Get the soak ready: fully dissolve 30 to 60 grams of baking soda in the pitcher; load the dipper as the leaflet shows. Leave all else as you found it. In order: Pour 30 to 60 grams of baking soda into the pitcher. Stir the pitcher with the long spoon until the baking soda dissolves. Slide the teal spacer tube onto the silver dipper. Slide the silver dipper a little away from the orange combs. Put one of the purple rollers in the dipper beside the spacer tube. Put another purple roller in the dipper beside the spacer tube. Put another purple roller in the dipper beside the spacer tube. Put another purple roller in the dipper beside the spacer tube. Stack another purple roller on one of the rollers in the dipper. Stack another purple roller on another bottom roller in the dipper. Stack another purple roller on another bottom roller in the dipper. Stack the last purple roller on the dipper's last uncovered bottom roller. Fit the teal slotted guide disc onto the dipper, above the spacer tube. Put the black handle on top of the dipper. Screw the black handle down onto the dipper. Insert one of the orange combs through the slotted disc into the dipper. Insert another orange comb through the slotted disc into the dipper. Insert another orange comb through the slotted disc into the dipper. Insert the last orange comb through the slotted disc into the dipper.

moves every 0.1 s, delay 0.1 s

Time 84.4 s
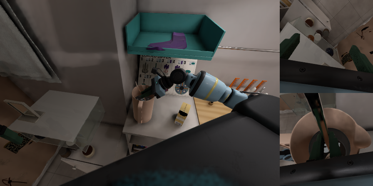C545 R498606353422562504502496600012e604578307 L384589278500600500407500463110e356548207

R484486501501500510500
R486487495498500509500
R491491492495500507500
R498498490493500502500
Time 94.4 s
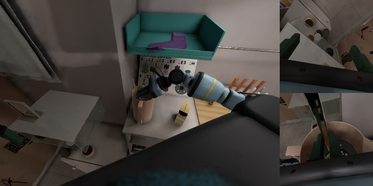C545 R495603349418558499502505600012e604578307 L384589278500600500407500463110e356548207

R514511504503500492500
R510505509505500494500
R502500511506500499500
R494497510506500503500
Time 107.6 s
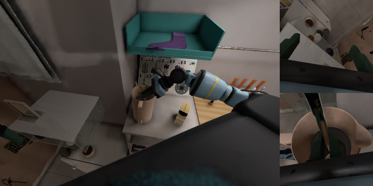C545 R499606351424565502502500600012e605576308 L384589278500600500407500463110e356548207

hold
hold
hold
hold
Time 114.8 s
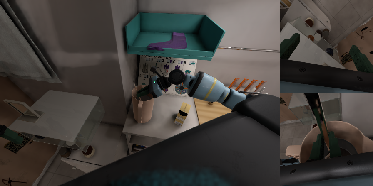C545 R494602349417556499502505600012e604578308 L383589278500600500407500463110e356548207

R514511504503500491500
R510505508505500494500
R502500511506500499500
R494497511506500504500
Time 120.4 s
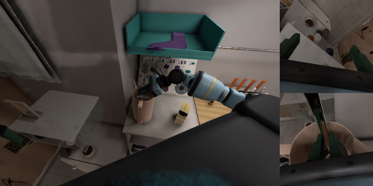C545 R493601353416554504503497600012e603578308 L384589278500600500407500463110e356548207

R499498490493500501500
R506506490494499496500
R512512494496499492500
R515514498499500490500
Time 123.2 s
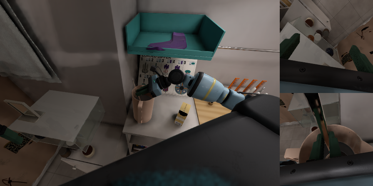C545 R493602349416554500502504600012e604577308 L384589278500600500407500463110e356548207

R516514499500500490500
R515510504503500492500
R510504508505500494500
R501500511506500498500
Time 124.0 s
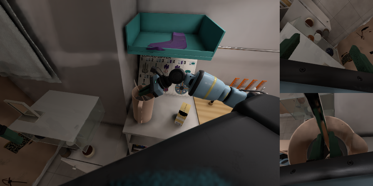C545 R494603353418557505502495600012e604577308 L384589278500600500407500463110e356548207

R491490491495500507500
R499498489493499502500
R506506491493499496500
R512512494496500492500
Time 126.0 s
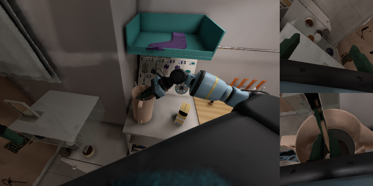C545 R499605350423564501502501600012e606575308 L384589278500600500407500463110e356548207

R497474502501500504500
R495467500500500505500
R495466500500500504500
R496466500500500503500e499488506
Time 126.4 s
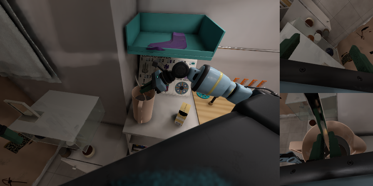C545 R497594351420560502502500600012e606573309 L384589278500600500407500463110e356548207

R496468500
R496468500
R496468499
R497467500
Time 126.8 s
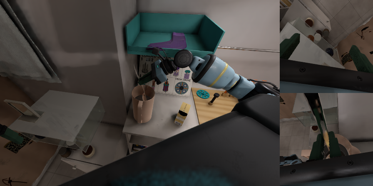C545 R496578351419559502502500600012e604567313 L383589278500600500407500463110e356548207

R498467500
R498468500
R498468500
R499469500
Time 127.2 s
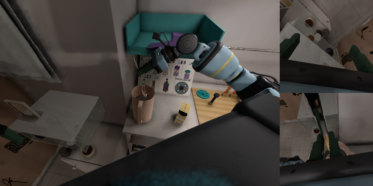C545 R495564351419559502502500600012e601562317 L383589278500600500407500463110e356548207

R499471500
R499478500
R499486500
R500494500
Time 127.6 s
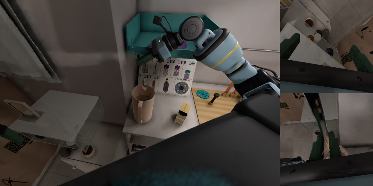C545 R494554351419559502502500600012e599559319 L383589278500600500407500463110e356548207

R500498500
hold
hold
R517498503505502494500
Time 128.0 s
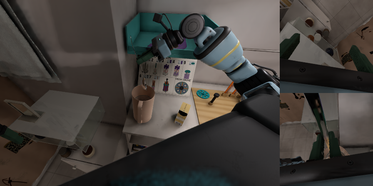C545 R494554351419559502502500600012e599559319 L383589278500600500407500463110e356548207

R534497506510504488500
R543504507512505484500
R543517507512506482500
R541526507512506482500
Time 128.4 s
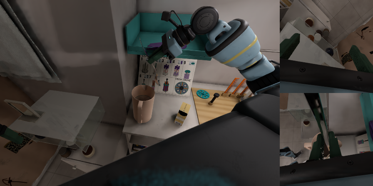C545 R511557354435574519507481598012e607553314 L383589278500600500407500463110e356548207

R539532507511507482500
R536536506509507482500
R532538505508507483500
R529540505507507484500
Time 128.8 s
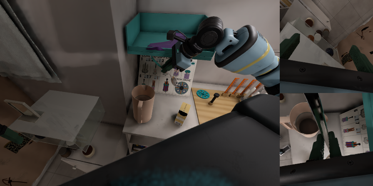C545 R525570357456583534510466594012e614552309 L383589278500600500407500463110e356548207

R527541506505507484500
R526541507504506485500e504503495
R525541507503506485500e502504497
R525541508502506485500
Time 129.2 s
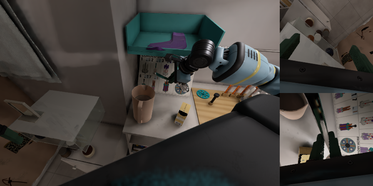C545 R539590360483588545509456589012e618553304 L383589278500600500407500463110e356548207

R524541510501505486500
R522542512499505486500
R521541513498506486500
R518541514495506486500
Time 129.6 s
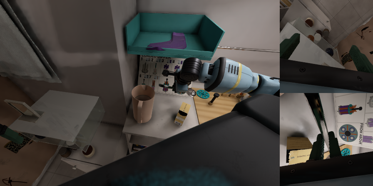C545 R548609365506589545507455589012e615560306 L383589278500600500407500463110e356548207

R515542515493506487500
R510541516490507488500e473517519
R505541516487508489500e465517522
R499539517484508490500
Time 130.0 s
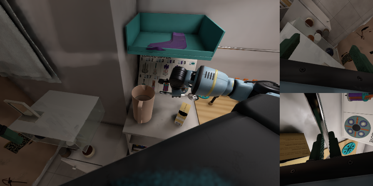C545 R554627371527592529509468594012e603567313 L384589278500600500407500463110e356548207

R495536517483507492500
R491534514484506493500
R488529512487505495500
R486525510489503496500
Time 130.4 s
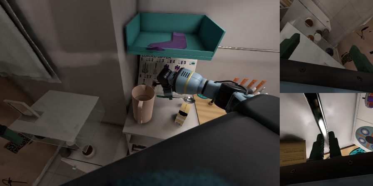C545 R550642378538592503516490598012e581575322 L384589278500600500407500463110e356548207

R486525508491502497500
R488524506494502498500
R492519503497501499500
R496513501
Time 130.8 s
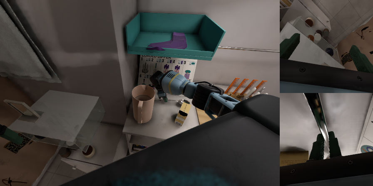C545 R545653380541591492519500598012e563578324 L384589278500600500407500463110e356548207

R500508500
R501505500500500499523
hold
R499500500500500500500
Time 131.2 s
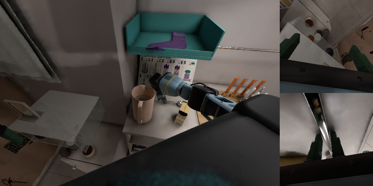C545 R545655381542591492519500598033e561579323 L384589278500600500407500463110e356548207

hold
hold
hold
hold
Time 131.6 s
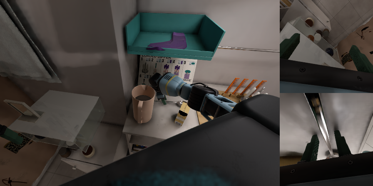C545 R545655381541591492519500598035e561579324 L384589278500600500407500463110e356548207

hold
hold
hold
hold
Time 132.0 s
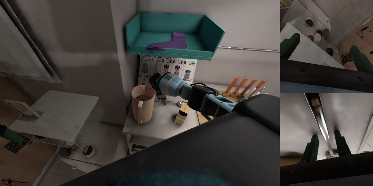C545 R545655381541591492519500598035e561579324 L384589278500600500407500463110e356548207

hold
hold
hold
hold
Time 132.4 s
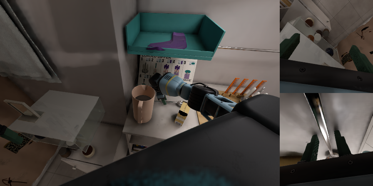C545 R545655381541591492519500598035e561579324 L384589278500600500407500463110e356548207

hold
hold
hold
hold
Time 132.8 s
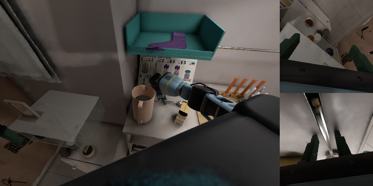C545 R545655381541591492519500598035e561579324 L384589278500600500407500463110e356548207

hold
hold
hold
hold
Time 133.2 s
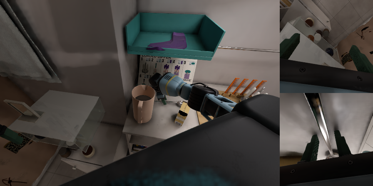C545 R545655381541591492519500598035e561579324 L384589278500600500407500463110e356548207

hold
hold
R503488499500497500500
R507476499500494500504
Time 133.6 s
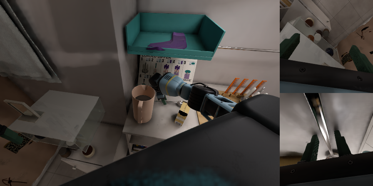C545 R545653380542591493517500599035e564579323 L384589278500600500407500463110e356548207

R513472499500487500500e536486501
R515476497500480500500
R516480496500475500500
R515483496499473500500
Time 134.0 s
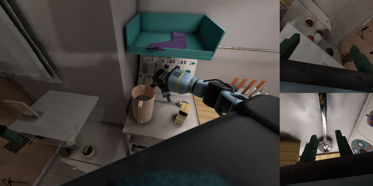C545 R551642379542591506489499599039e580573323 L384589278500600500407500463110e356548207

R514485495498472500500
R512485495498471500500 L500498500
R511484493498471500500 L500486499504500502500
R510481490498471501500e534481487 L501474499509500503500
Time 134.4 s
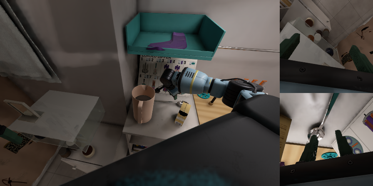C545 R557635377536591520447501585039e596568318 L384586278499600502407500463110e356547206

R510477485497471501500 L501468498510500504500
R509474481497472501500 L500467498510500504500
R506471477495472501500 L500468499510500504500
R503467473493472501500 L501468499510500504500
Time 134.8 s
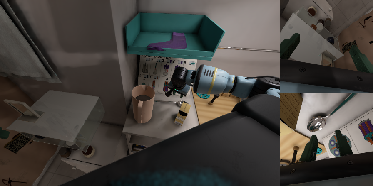C545 R560626370525593529419503559039e607561312 L384574278494598516407500463110e356544202

R500467469490473502500 L501467499510500504500
R499468467488474502500 L500468498510500504500
R498469466487475503500 L500469498509500504500
R497470465486475503500 L500471499508500503500
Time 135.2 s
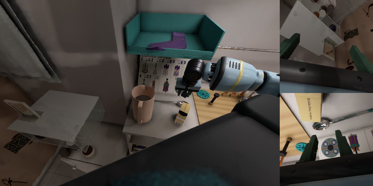C545 R560609355509597520401506516039e620551302 L384558277487594533407500463110e356540198

R497472467486476503500 L501478500507500502500
R498475471486478503500 L501486500505500502500
R499481478489484503500 L500493500
R499488486493490502500
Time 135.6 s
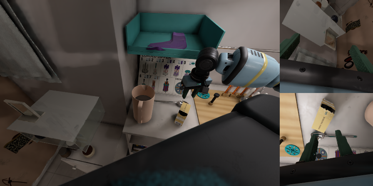C545 R560599342501600504402501483039e624546298 L384551276484590540407500463110e356538198

R500495493496495501500
hold
hold
hold
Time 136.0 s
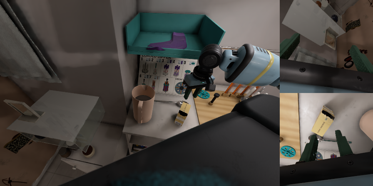C545 R560597340500600500402500478039e624546297 L384551276484591540407500463110e356538198

hold
B500498499
B499496497
B499492495
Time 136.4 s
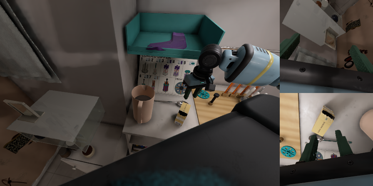C545 R560597340500600500402500478039e625546298 L384551277485591540407500463110e356538198

R501500500 B499489494
B499486492
B499483490
B499480488
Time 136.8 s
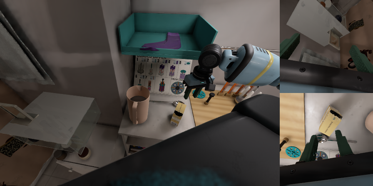C545 R560597340500600500402500478039e624546298 L384551276485591540407500463110e356538198

B498477487
B498475486
B497473484
B497471483
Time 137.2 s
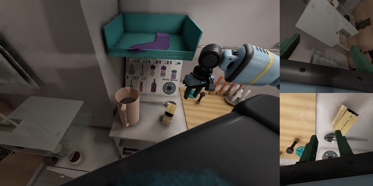C545 R560597340500600500402500478039e624546298 L384551276485591539407500463110e356538198

B497469482
B497467481
B497465479
B497463478
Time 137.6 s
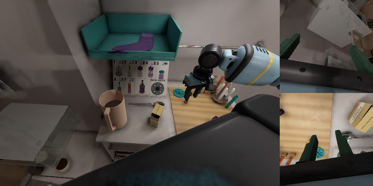C545 R560597340500600500402500478039e624546298 L384551276485591539407500463110e356538198

B497463478
B497462478
B496462478
B496461478
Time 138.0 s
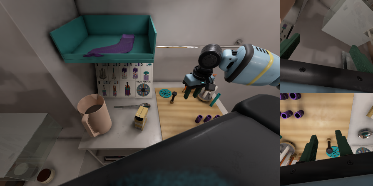C545 R560597340500600500402500478039e624546297 L384551276485591539407500463110e356538198

B496461478
B497462477
B497463477
B497463478
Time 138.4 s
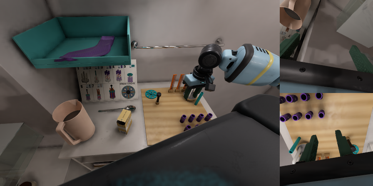C545 R560597340500600500402500478039e624546297 L384551276484591539407500463110e356538198

B497464479
B497465480
B497467481
B497469482
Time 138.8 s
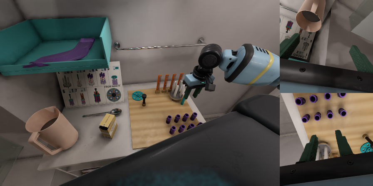C545 R559597340500600500402500478039e624546298 L384551276484591539407500463110e356538198

B497471483
B497472484
B498475485
B498478487
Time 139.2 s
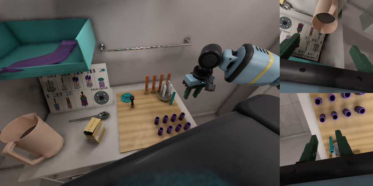C545 R559597340500600500402500478039e624546298 L384551276484591539407500463110e356538198

B499480489
B499483490
B499486492
B499490494
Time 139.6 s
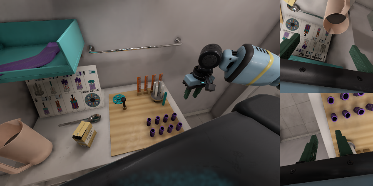C545 R560597340500600500402500478039e623546298 L384551276484591539407500463110e355538197

B499493496
B499496497
hold
hold
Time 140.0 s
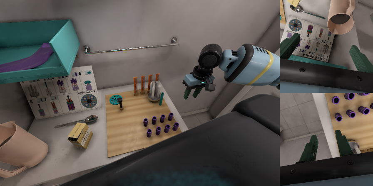C545 R560597340500600500402500478039e624546298 L384551276484591539407500463110e356538198

hold
hold
hold
R488509517
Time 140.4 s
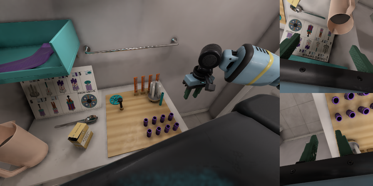C545 R560597340500600500402500478039e624546298 L384551276485591539407500463110e356538198

R475519534
R469523541
R469522541
R470522540501499500500
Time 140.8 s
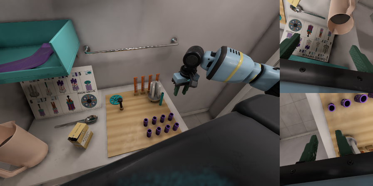C545 R548606356500600500402500478039e611554311 L384551276484591539407500463110e356538197

R471522539
R474522535e463510522
R478522530e468508517
R485518520
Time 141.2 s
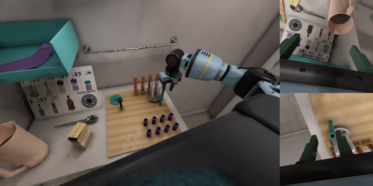C545 R536616371500600500403500478039e595559321 L384551277484590540407500463110e356538198

R492515510
R498507504
hold
hold
